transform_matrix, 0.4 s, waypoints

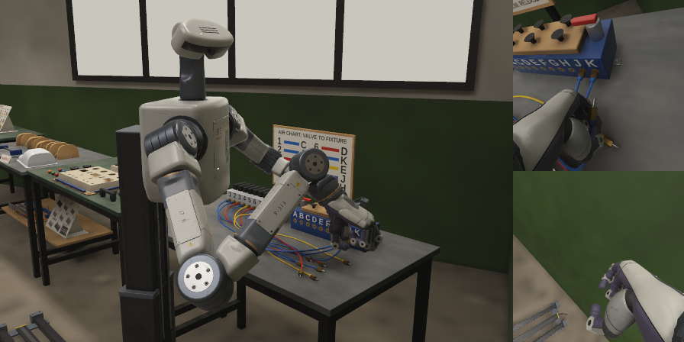R 499 -256 317, 0 0 -100, 100 0 0, 16, tips 17 25 106, 17 69 108, 6 44 74, -10 41 66, -22 40 60. L 488 427 46, 22 -24 -94, 5 -96 26, 0, tips 14 -43 106, 19 -50 108, 7 -45 63, -10 -43 56, -22 -42 51. Base. Camera 479 -1259 728, -19 96 -22, 98 20 0
right matrix: 0.003 1.000 0.000 0.499 1.000 -0.003 -0.004 -0.256 -0.004 0.000 -1.000 0.317; gripper: 0.016; thumb: 0.017 0.025 0.106; index: 0.017 0.069 0.108; middle: 0.006 0.044 0.074; ring: -0.010 0.041 0.066; little: -0.022 0.040 0.060
left matrix: 0.973 0.054 0.224 0.488 0.110 -0.963 -0.245 0.427 0.202 0.263 -0.943 0.046; gripper: 0.000; thumb: 0.014 -0.043 0.106; index: 0.019 -0.050 0.108; middle: 0.007 -0.045 0.063; ring: -0.010 -0.043 0.056; little: -0.022 -0.042 0.051
base: 0.000 0.000 0.000

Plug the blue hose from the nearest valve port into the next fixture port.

right matrix: 0.003 1.000 -0.001 0.500 1.000 -0.003 -0.003 -0.256 -0.003 -0.001 -1.000 0.317; thumb: 0.017 0.024 0.106; index: 0.018 0.070 0.108
left matrix: 0.927 -0.351 0.134 0.521 -0.328 -0.930 -0.166 0.374 0.183 0.110 -0.977 0.043; thumb: 0.019 -0.056 0.097; index: 0.022 -0.037 0.098; middle: 0.007 -0.045 0.062; ring: -0.010 -0.043 0.055; little: -0.022 -0.042 0.050
base: 0.000 0.000 -0.001
